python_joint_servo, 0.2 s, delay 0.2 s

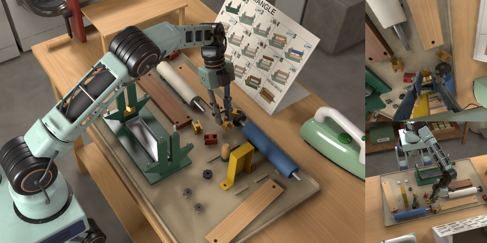R joints 0 54 20 69 -38 71 -56, 634 15 64, -3 -36 -93, 100 -7 0, 25. Torso joints 367. Base. Camera -9 -695 1112, 37 55 -75, 83 -56 0
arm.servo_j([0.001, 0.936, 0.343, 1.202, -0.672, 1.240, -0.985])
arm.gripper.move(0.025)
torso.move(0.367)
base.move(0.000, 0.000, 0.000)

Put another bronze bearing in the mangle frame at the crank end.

arm.servo_j([-0.009, 0.882, 0.324, 1.069, -0.561, 1.459, -0.866])
arm.gripper.move(0.000)
